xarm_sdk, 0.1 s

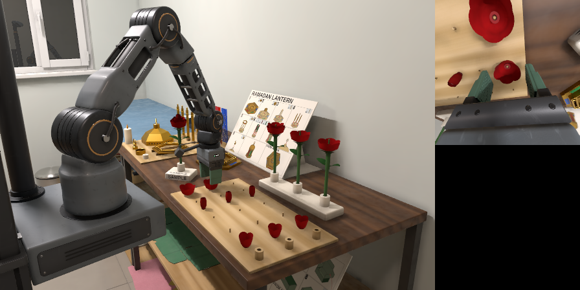R 469 113 54, 0 0 -100, 19 98 0, 63. Base. Camera -167 -760 476, 58 76 -28, 79 -61 -2
arm.set_servo_cartesian([468.9, 113.3, 53.5, 179.9, 0.2, 169.1])
arm.set_gripper_position(567)
base.move(0.0, 0.0, 0.0)

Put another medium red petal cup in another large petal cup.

arm.set_servo_cartesian([469.7, 112.7, 43.4, 179.8, 0.2, 169.1])
